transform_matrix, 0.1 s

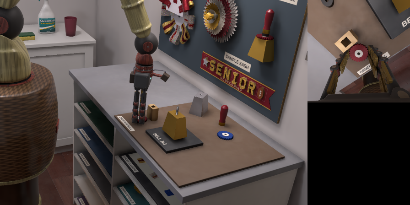R 501 40 32, 0 -1 -100, -21 -98 1, 55. Base. Camera 401 -1279 714, 10 90 -43, 99 -7 9
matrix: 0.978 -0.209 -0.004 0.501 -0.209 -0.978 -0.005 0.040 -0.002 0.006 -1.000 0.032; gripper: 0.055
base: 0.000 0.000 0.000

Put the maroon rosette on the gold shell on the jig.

matrix: 0.978 -0.209 0.000 0.501 -0.209 -0.978 0.001 0.040 0.000 -0.001 -1.000 0.032; gripper: 0.045
